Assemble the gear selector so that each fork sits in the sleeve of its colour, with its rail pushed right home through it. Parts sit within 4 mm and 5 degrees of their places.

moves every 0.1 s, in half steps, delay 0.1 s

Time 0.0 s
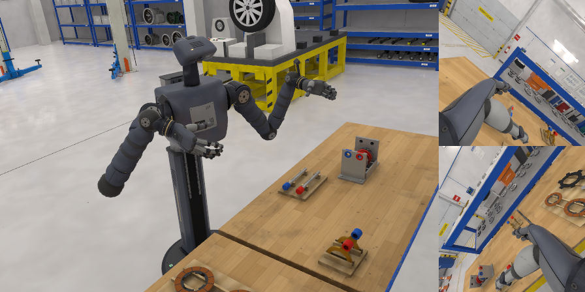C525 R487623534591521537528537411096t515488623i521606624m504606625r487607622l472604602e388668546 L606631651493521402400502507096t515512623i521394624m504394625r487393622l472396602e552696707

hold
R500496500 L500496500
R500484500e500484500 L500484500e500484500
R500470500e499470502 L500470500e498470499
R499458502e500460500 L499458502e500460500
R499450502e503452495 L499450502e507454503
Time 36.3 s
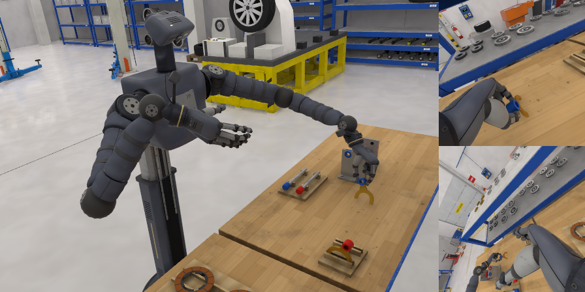C525 R504593488575521562553537424096t515488623i521606624m504606625r487607622l472604602e406638469 L622689553478595476425500566011t515471624i515434625m507456566r490458559l479459553e563629641

L499478502t501491498i501509498
L500456500t502487496i502514496m500500499r500500499l500499499e506478511
L500440500m500500498r500499498e510468511
L497432501t502486496i502515496l500499498
L499424502r500499498
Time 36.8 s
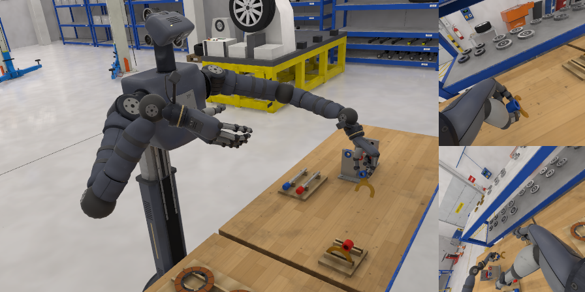C525 R504593488575521562553537424096t515488623i521606624m504606625r487607622l472604602e406638469 L622679553478595476425500566010t516470624i515435625m507455564r490458558l478459552e564624643

L500420504m500499499
L504424529503500497500
L505432555505500494500
L508448579507498490500
L510464593509498486500
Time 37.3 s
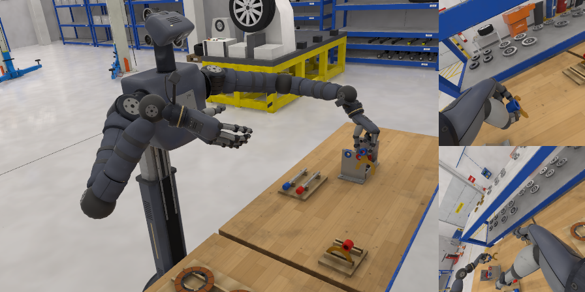C525 R504593488575521562553537424096t515488623i521606624m504606625r487607622l472604602e406638469 L623659562482596479425501566010t516470624i515435626m507455563r490457556l478458551e565616650

L513480596509498486500
L510490597510498487500e472476569
L510496597511498485500e472474564
L512498598511498485500
L511506595509498486500
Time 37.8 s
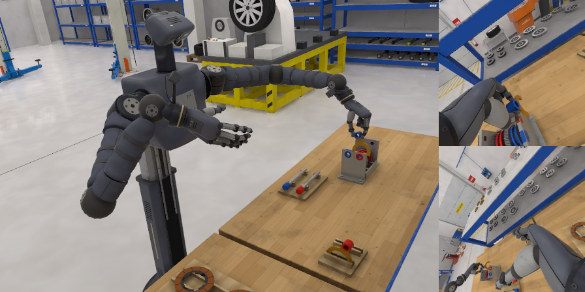C525 R504593488575521562553537424096t515488623i521606624m504606625r487607622l472604602e406638469 L627656589496599488423505564010t516470624i515435626m507455563r490457556l478458551e558610669

L510516588508498488500
L506540567507498490500
L505558542505498494500t500487496
L502556519
L502542505
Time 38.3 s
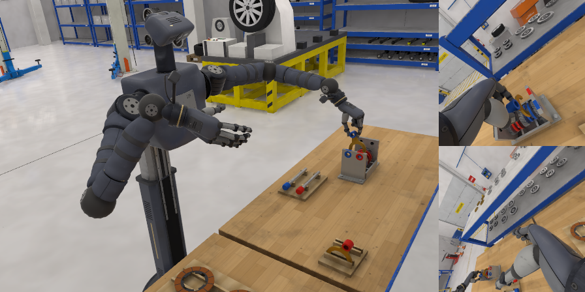C525 R504593488575521562553537424096t515488623i521606624m504606625r487607622l472604602e406638469 L629666608506600494423508563010t516470624i515435626m507455563r490457556l478458551e551608681

L501522498
L498506499
hold
hold
hold
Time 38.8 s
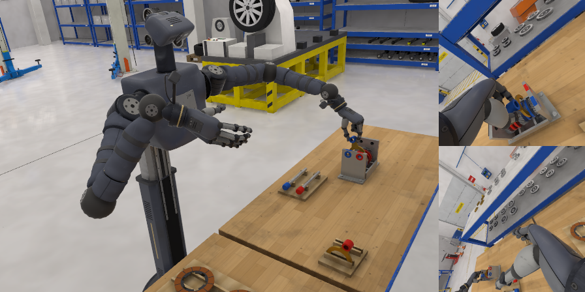C525 R504593488575521562553537424096t515488623i521606624m504606625r487607622l472604602e406638469 L630670608505600494423508563011t515470624i515435626m507455563r490457556l478458551e551609680

hold
L500502500502500496500
L498508499503500493500
L498510499506498492500
L499510497506498492500
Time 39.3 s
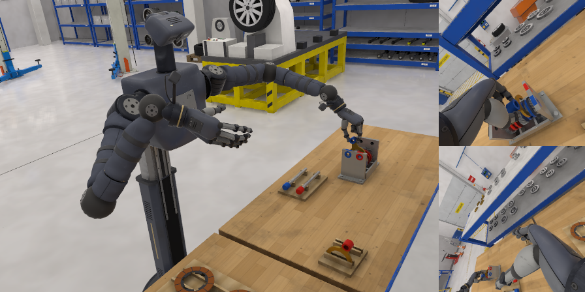C525 R504593488575521562553537424096t515488623i521606624m504606625r487607622l472604602e406638469 L630671608509600496423510563011t515470624i515435626m507455563r490457556l478458551e551609680

L499516497505500494500
L498522499503500495500
L498524499
L498524499
L500524500
